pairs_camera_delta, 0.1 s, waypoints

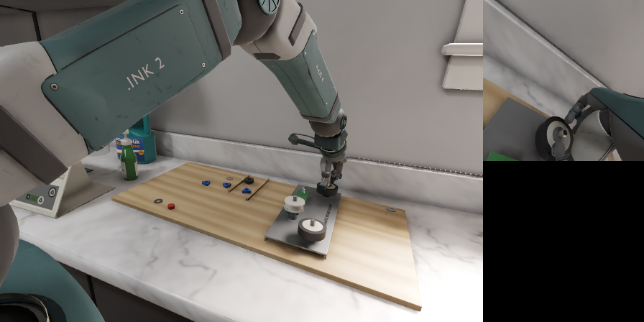R 249 73 734, -3 94 34, 66 -24 72, 20, tips 16 23 106, 17 72 107, 6 44 72. Base. Camera 362, 3 -94 -34

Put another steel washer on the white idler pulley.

position x=+11 y=-32 z=-15 rotation rx=+0.3 ry=-0.1 rz=+0.0 grip=+1 thumb thumb_x=+0 thumb_y=-1 thumb_z=+0 index index_x=+0 index_y=+1 index_z=+0 middle middle_x=+0 middle_y=+0 middle_z=+1 | base forward=+1 left=+0 turn_left=+0.0
